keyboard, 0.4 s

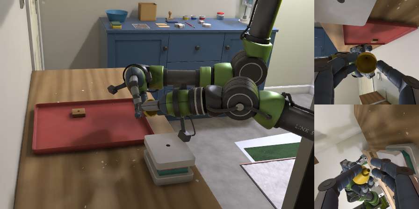R -19 396 797, 15 26 -95, 29 91 30, 17, tips 0 -17 146, 12 16 146, -12 17 147. L 12 375 760, -52 48 71, -85 -17 -51, 35, tips 0 27 145, 12 -25 146, -12 -25 146. Base. Camera 532, 3 43 90, 100 -6 0

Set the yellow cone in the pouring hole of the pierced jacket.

R> a17 r10 w44 i7 e1 j6 L> d4 s2 k5 e1 l3 x15
